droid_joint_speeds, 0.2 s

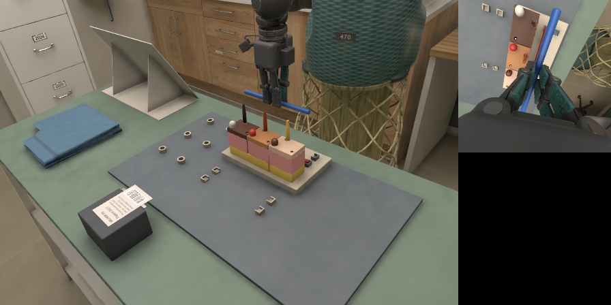R joints 145 22 36 121 -50 -50 -14, 599 -82 207, 0 0 -100, -96 29 0, 11. Torso joints 648. Base. Camera 1342 215 618, -70 -42 -58, -45 89 -10

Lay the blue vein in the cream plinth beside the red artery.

[0.09, -0.09, 0.01, 0.24, -0.01, 0.17, 0.21, 1.00, 0.000, 0.000, 0.000, 0.00]
